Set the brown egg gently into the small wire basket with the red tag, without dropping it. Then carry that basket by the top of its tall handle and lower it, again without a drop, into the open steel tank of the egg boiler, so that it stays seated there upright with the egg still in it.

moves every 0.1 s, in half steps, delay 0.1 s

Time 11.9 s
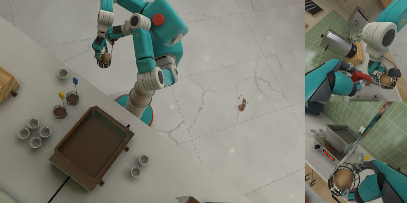C565 R504755397526595484447500415041t510505582i516556583m505556583r494527541l486525537e511736470 L512722397496600500600504493009t510480582i513460583m503460583r492467580l481466573e547702346

R484450501t500497500i499503500m500503500
R462460503
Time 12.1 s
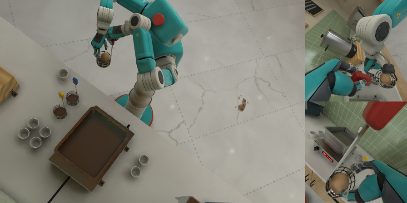C565 R502750398526595484447500415042t510505582i516557583m505557583r494527543l486526539e510733469 L512722397496600500600504493009t510480582i513460583m503460583r492467580l481466573e547702346

R441470505t500496500i500504500m500504500
R441482505
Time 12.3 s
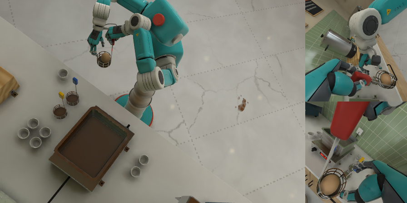C565 R495747398526595484447500415047t510503582i516559583m505559583r494527543l486526539e510733467 L512722397496600500600504493009t510480582i513460583m503460583r492467580l481466573e547702346

R454488503
R478494502
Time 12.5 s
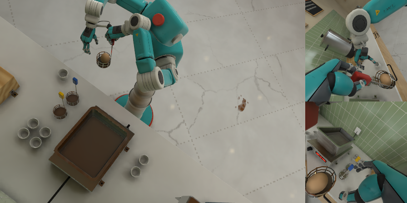C565 R490746398526595484447500415050t510501582i516561583m505561583r494527543l486526539e509732465 L512722397496600500600504493009t510480582i513460583m503460583r492467580l481466573e547702346

L506498501
hold
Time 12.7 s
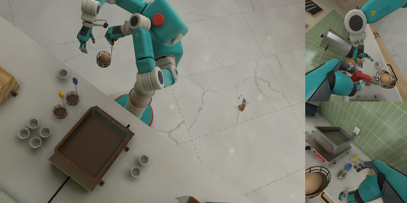C565 R489745398526595484447500415050t510501582i516561583m505561583r494527543l486526539e509732465 L512722397496600500600504493009t510480582i513460583m503460583r492467580l481466573e547702346

hold
L502500484500498500500
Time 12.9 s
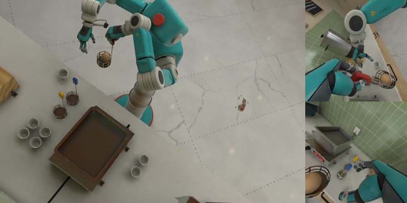C565 R489745399526595484447500415050t510501582i516561583m505561583r494527543l486526539e509732465 L512722397496600500600504493009t510480582i513460583m503460583r492467580l481466573e547702346

L502500466
L501498442500496500500
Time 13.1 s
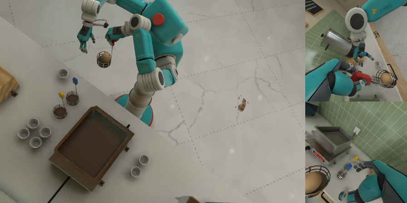C565 R489745399526595484447500415050t510501582i516561583m505561583r494527543l486526539e509732465 L512722394496600500600504494009t510480582i513460583m503460583r492467580l481466573e548703343

L501498421500494500500
L502498404500492500500e536534441
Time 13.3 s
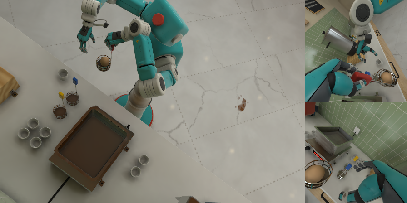C565 R489745399526595484447500415050t510501582i516561583m505561583r494527543l486526539e509732465 L512722386496600500600504496009t510480582i513460583m503460583r492467580l482466573e551706338

L500498393500492500500e541540442
L500498390498492501500
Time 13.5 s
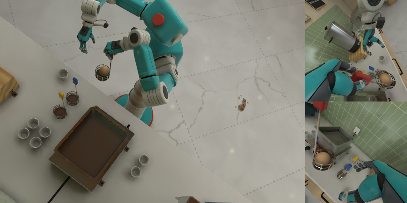C565 R489745398526595484447500415050t510501582i516561583m505561583r494527543l486526539e509732465 L511722374496600501600504499009t510480582i513460583m503460583r492467580l482466573e555710331

L499500388498492501500
L499500388499492498500
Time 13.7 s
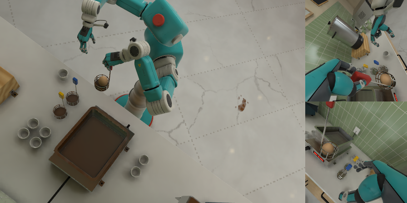C565 R489745398526595484447500415050t510501582i516561583m505561583r494527543l486526539e509732465 L511722362496600500600504501009t510480582i513460583m503460583r492467580l482466573e560715326

L499498388499490498500
L499498391498490501500
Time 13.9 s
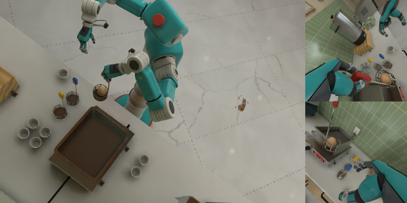C565 R489745398526595484447500415050t510501582i516561583m505561583r494527543l486526539e509732465 L511722350497600500600503505009t510480582i513460583m503460583r492467580l482466573e563719323

L499498391498492501500
L499498391500492500500
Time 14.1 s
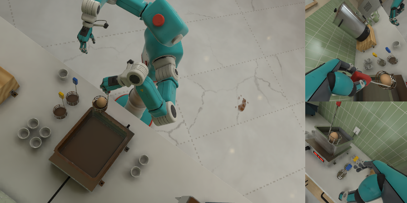C565 R489745398526595484447500415050t510501582i516561583m505561583r494527543l486526539e509732465 L510723338496600500600504508009t510480582i513460583m503460583r492467580l482466573e566723321

L499498391500490500500
L499500391497490499500
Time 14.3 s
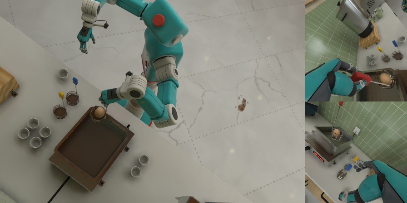C565 R489745398526595484447500415050t510501582i516561583m505561583r494527543l486526539e509732465 L510723326497600500599503511009t510480582i513460583m503460583r492467580l482466573e567725320

L499508396497492499500e498500501
L500528412498492501500e505508497
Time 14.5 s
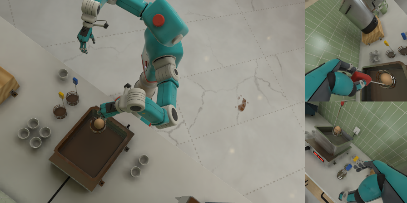C565 R489745398526595484447500415050t510501582i516561583m505561583r494527543l486526539e509733465 L510724314497600500599503514009t510480582i513460583m503460583r492467580l482466573e567725320

L501550435498494501500
L501570464498496501500
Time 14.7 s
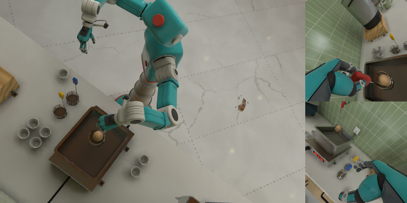C565 R489745398526595484447500415050t510501582i516561583m505561583r494527543l486526539e509732465 L510729306497600500599503517009t510480582i513460583m503460583r492467580l482466573e568727319

L501580487
L501584502500498500500
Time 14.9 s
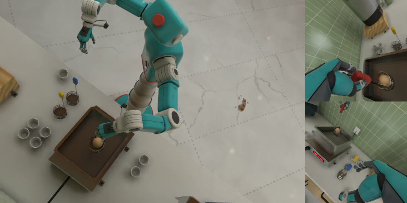C565 R489745398526595484447500415050t510501582i516561583m505561583r494527543l486526539e509732465 L510738304497600499598503517009t510480582i513460583m503460583r492467580l482466573e572732318

L500582504500498500500
L502568503
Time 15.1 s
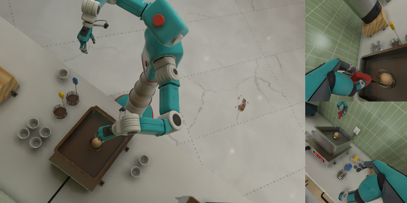C565 R489745398526595484447500415050t510501582i516561583m505561583r494527543l486526539e509732465 L510747304497600499598503518009t510480582i513460583m503460583r492467580l482466573e575736318

L502552503
L502536503
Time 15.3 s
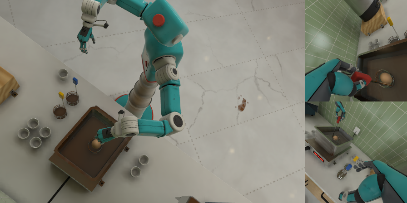C565 R489745398526595484447500415050t510501582i516561583m505561583r494527543l486526539e509732465 L510753304497600499598503518009t510480582i513460583m503460583r492467580l482466573e577738317

L502524503
L502518503
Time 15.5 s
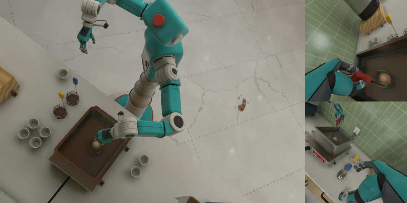C565 R489745398526595484447500415050t510501582i516561583m505561583r494527543l486526539e509732465 L510756304497600499598503518009t510480582i513460583m503460583r492467580l482466573e578739317

L502514503
L502508503
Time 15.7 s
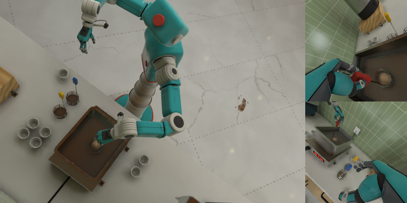C565 R489745398526595484447500415050t510501582i516561583m505561583r494527543l486526539e509732465 L510758304497600499598503518009t510480582i513460583m503460583r492467580l482466573e578739318

hold
L502502503
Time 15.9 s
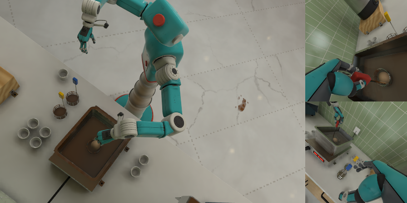C565 R489745398526595484447500415050t510501582i516561583m505561583r494527543l486526539e509732465 L510758304497600499598503518009t509480582i513461583m503460583r492467580l482466573e578739318

hold
hold
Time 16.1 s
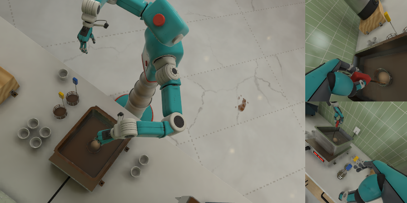C565 R489745398526595484447500415050t510501582i516561583m505561583r494527543l486526539e509732465 L510758305497600499598503518009t509480582i513461583m503460583r492467580l482466573e578739318

Lt501490497i500508497m500504498
L501500502t500497499i500503499m500501499
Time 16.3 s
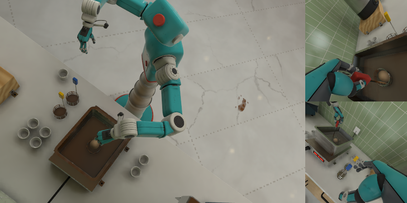C565 R489745398526595484447500415050t510501582i516561583m505561583r494527543l486526539e509732465 L510758304497600499598503518010t509480582i513461583m503461582r492467580l482466573e578739317

Lt500501500i500499500m500499500r500499500l500499500
L502498503t500503500i500496500m500497500r500496500l500497500
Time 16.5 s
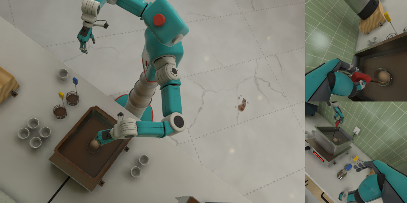C565 R489745398526595484447500415050t510501582i516561583m505561583r494527543l486526539e509732465 L510758304497600499598503518011t509481582i513460583m503460582r492467580l482466573e578739318

Lt500504500i500495500m500495500r500494500l500495500
L502492503t500515500i500483499m500485500r500479500l501483500
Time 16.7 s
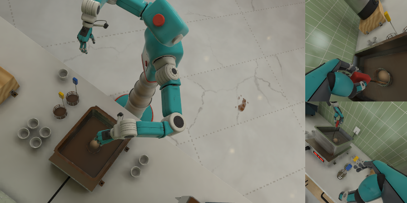C565 R489745398526595484447500415050t510501582i516561583m505561583r494527543l486526539e509732465 L510758304497600499598503518016t509483582i513457583m503457582r492464580l482463572e578739318

L502478503t500512500i500486499l501481500
L505460504t501501500i501497499m500497500r500491500l500493500
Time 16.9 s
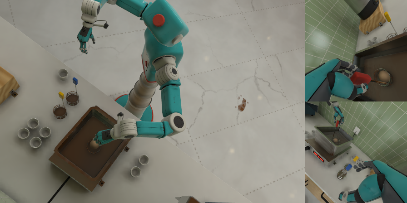C565 R489745398526595484447500415050t510501582i516561583m505561583r494527543l486526539e509732465 L510756304497600499598503518036t509493582i513446583m503447583r492450581l482450573e578739317

L508444509t501503500i501497500m500496500r500493500l500491499
L511430514t500504500i501496500m500495500r500494500l500493499
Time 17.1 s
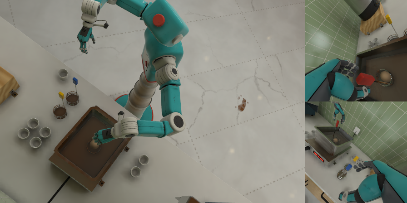C565 R489745398526595484447500415050t510501582i516561583m505561583r494527543l486526539e509732465 L510751305497600499598503518035t510491582i513447583m503447583r492447581l481448573e577738317

L517428520t500506500i500494500m500493500r500493500l500491498
L521432522t500504500i500496500
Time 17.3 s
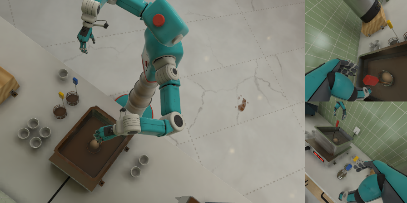C565 R489745398526595484447500415050t510501582i516561583m505561583r494527543l486526539e509732465 L511745306497600499598503518042t510495582i514443583m503443583r492443581l482442572e576737318

L519446519t500503500i500497500m500497500r500497500l500497499
L514462515
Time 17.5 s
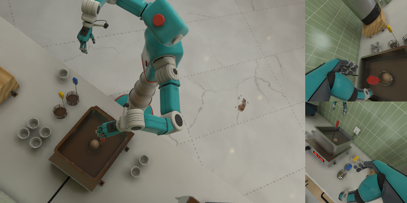C565 R489745398526595484447500415050t510501582i516561583m505561583r494527543l486526539e509732465 L513737308497600499598503518048t510498582i514440583m503440583r492440581l481439571e574734318

L509480511
L504492507
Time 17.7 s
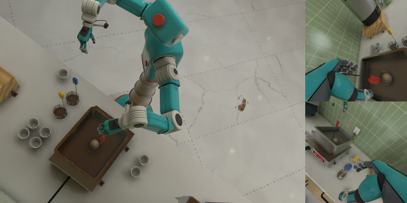C565 R489745398526595484447500415050t510501582i516561583m505561583r494527543l486526539e509732465 L514735309497600499598503518050t510499582i514439583m503439583r492439581l482438571e574733318

hold
hold
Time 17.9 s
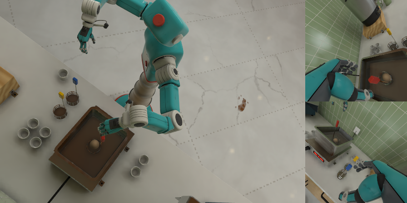C565 R489745398526595484447500415050t510501582i516561583m505561583r494527543l486526539e509732465 L514735309497600499598503518050t510499582i514439583m503439583r492439581l482438571e574733318

hold
hold
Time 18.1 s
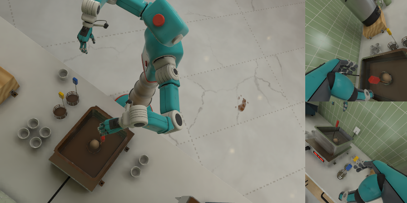C565 R489745398526595484447500415050t510501582i516561583m505561583r494527543l486526539e509732465 L514735309497600499598503518050t510499582i514439583m503439583r492439581l482438571e574733318

hold
L502498506
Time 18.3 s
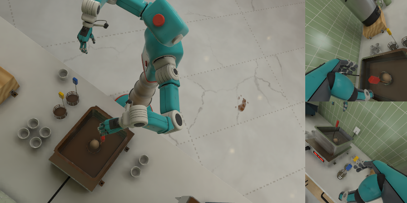C565 R489745398526595484447500415050t510501582i516561583m505561583r494527543l486526539e509732465 L514735309497600499598503518050t510499582i514439583m503439583r492439581l482438571e574733318

hold
hold
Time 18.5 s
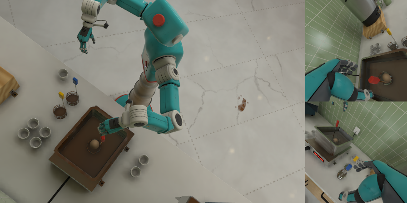C565 R489745398526595484447500415050t510501582i516561583m505561583r494527543l486526539e509732465 L514735310497600499598503518050t510499582i514439583m503439583r492439581l482438571e574733318

hold
hold
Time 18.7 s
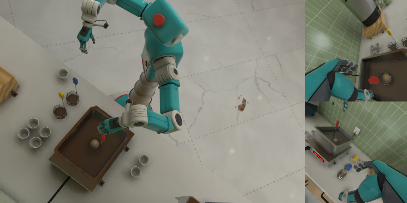C565 R489745398526595484447500415050t510501582i516561583m505561583r494527543l486526539e509732465 L514735310497600499598503518050t510499582i514439583m503439583r492439581l482438571e574733318

hold
hold
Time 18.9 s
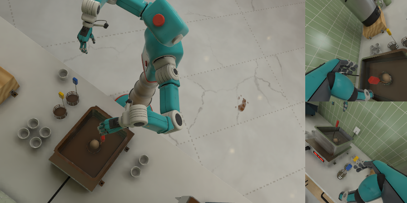C565 R489745398526595484447500415050t510501582i516561583m505561583r494527543l486526539e509732465 L514735310497600499598503518050t510499582i514439583m503439583r492439581l482438571e574733318

hold
hold
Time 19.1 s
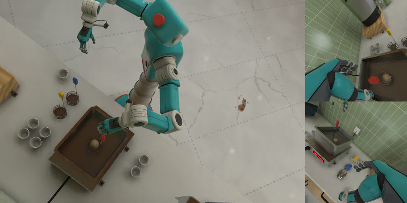C565 R489745398526595484447500415050t510501582i516561583m505561583r494527543l486526539e509732465 L514735310497600499598503518050t510499582i514439583m503439583r492439581l482438571e574733318

hold
hold
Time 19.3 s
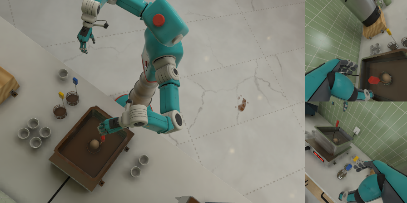C565 R489745398526595484447500415050t510501582i516561583m505561583r494527543l486526539e509732465 L514735310497600499598503518050t510499582i514439583m503439583r492439581l482438571e574733318

hold
hold
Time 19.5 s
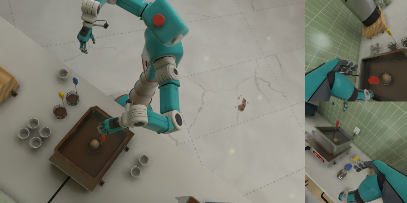C565 R489745398526595484447500415050t510501582i516561583m505561583r494527543l486526539e509732465 L514735310497600499598503518050t510499582i514439583m503439583r492439581l482438571e574733318

hold
hold
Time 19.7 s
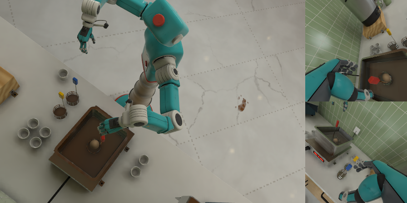C565 R489745398526595484447500415050t510501582i516561583m505561583r494527543l486526539e509732465 L514735310497600499598503518050t510499582i514439583m503439583r492439581l482438571e574733318

hold
hold
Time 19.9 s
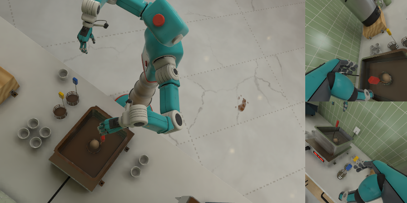C565 R489745398526595484447500415050t510501582i516561583m505561583r494527543l486526539e509732465 L514735310497600499598503518050t510499582i514439583m503439583r492439581l482438571e574733318

done
